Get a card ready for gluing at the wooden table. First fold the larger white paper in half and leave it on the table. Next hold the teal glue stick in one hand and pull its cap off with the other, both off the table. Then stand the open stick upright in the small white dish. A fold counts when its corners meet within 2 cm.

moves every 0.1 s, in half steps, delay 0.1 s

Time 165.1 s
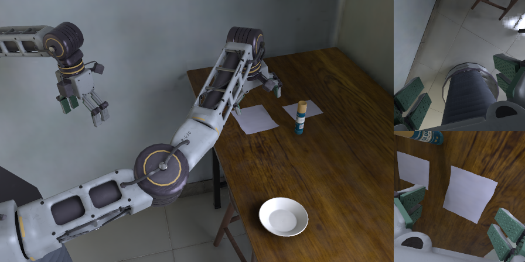C539 R535658474518594528407526475112e472629376 L412653464500600500584500445112e314609488

L498500500
hold
R498500500500500500485
R500508502
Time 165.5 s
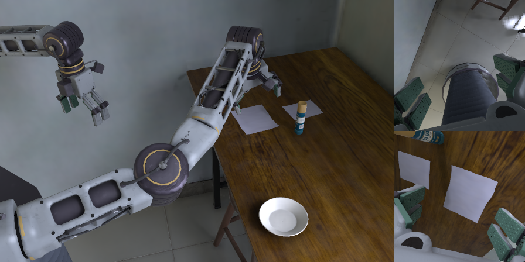C539 R535658474518594528407526475112e472629375 L412654464500600500584500445112e315609488

R504520504500502500468
R507528507
R507532509502502500475
R507532511502502500500
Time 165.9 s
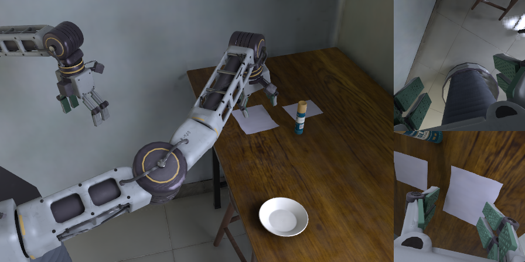C539 R536663476518594528406525475075e471630377 L412654464500600500584500445112e315609488

R507530509500502500491
R505528509500502500500
R503524508
R500518504
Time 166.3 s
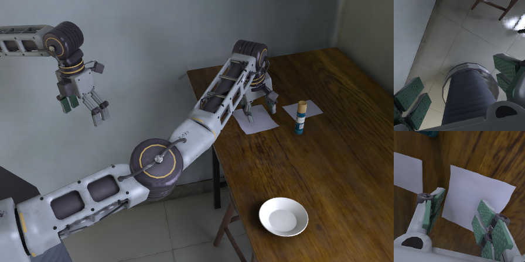C539 R538671478518594528406525477060e469631381 L412654464500600500584500445112e315609488

R498510500
R496508498
hold
hold
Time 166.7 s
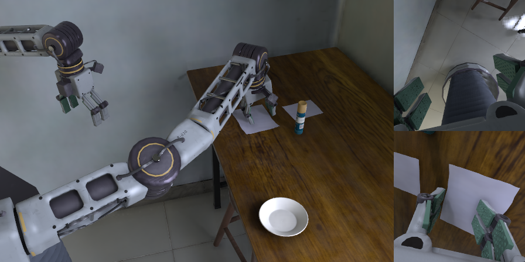C539 R538672479518595527406524477060e468632383 L411654464500600500584500445112e315609488

hold
R490506485494500503500
R479508470487500507500
R472508457483500510500
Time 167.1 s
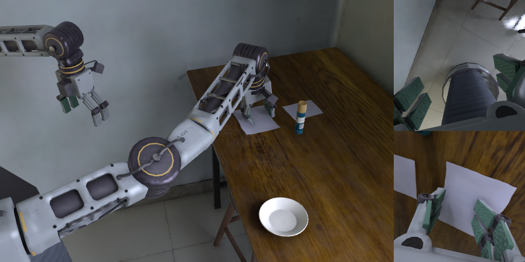C539 R536674476515596523405520476059e468632382 L412654464500600500584500445112e315609487

R469508452480500514500
R465508450478500514500
R467510450478500514500
R471512455478500514500
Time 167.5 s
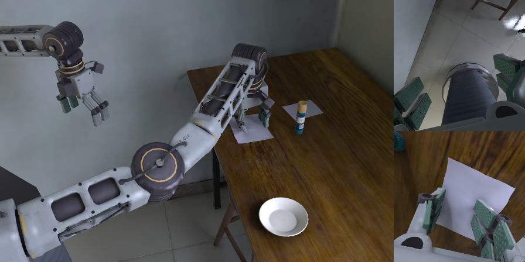C539 R531675467507599510404509474059e469633380 L412654464500600500584500445112e315609488

R474512463481500510500
R480508476489500505497
R491508487496500504508
R497508494498500504490
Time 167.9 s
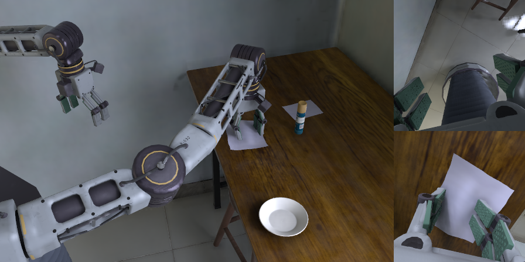C539 R527675462501600501404501473058e470633379 L412654464500600500584500445112e315609488

R496508496498500502490
hold
R496510496498502502506
L498498500
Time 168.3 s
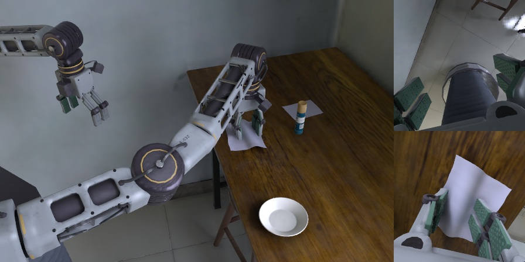C539 R527675462500600500404500473053e470633380 L412654464500600500584500445112e315609487

R498510496500500500500
hold
hold
R498500496
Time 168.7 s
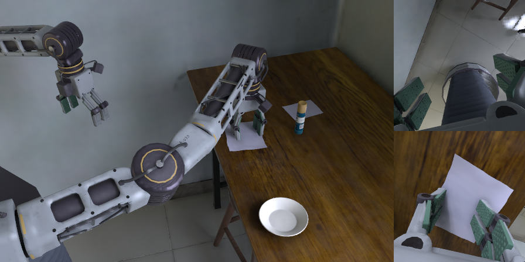C539 R527675461500600501404500473059e470633380 L411654464500600500584500445112e315609488

R498492496498502500500
R501490494500510498500
R501490494500520498500
R503492492500526500500
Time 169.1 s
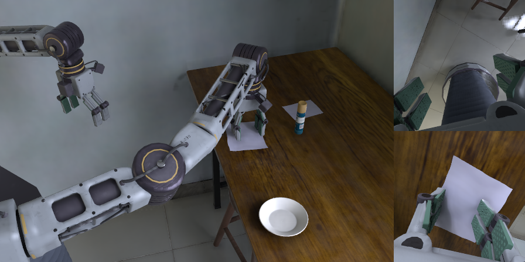C539 R528675461500600500402500478060e470633380 L412654464500600500584500445112e315609488

R505494492500526500500
R503502494500518500500
R498510496500510500500
R496508496
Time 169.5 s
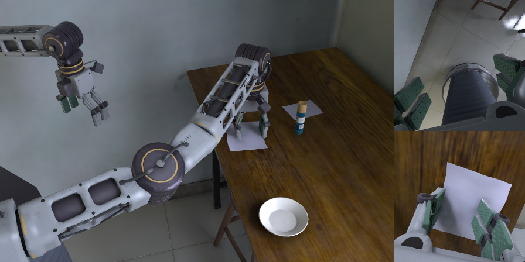C539 R529675460500600500400500495060e470633380 L412654464500600500584500445112e314609488

hold
hold
R496504498500500498490
hold
hold
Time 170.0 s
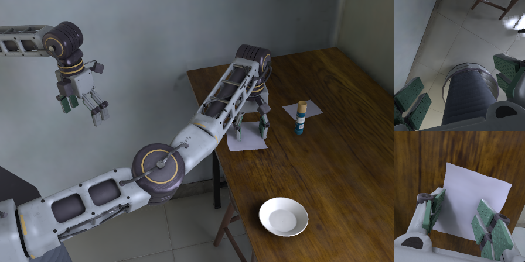C539 R529675460500600500400500495053e470633379 L411654464500600500584500445112e315609488

R500506498
R500506498500500498490
hold
hold
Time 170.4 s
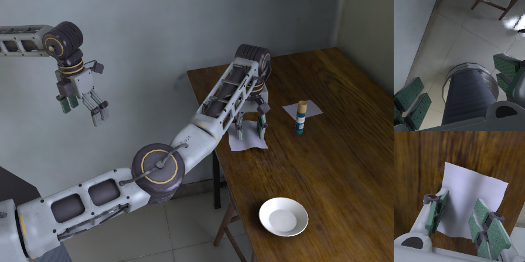C539 R529675460500600500400500495043e470633380 L411654464500600500584500445112e315609488

R498508498500500500497
hold
R498508498
hold
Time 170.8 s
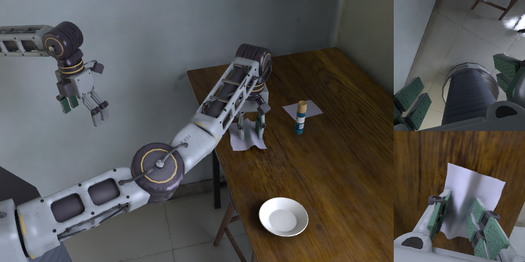C539 R529675460499600500400499496039e470633380 L412654464500600500584500445112e315609488

hold
R498508498500500498519
R498506498e500498504
R498504498500500500523e497492506
R496496498
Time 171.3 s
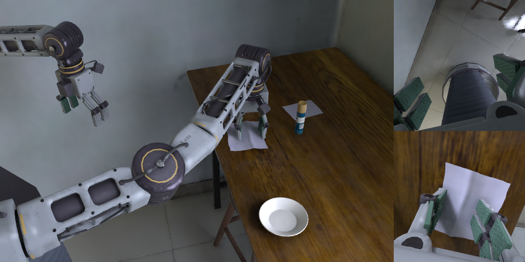C539 R529675460500600500400500496062e470632380 L412654464500600500584500445112e315609488

R494488497500500498516
R490482497
R487482495500502500526
R482492496
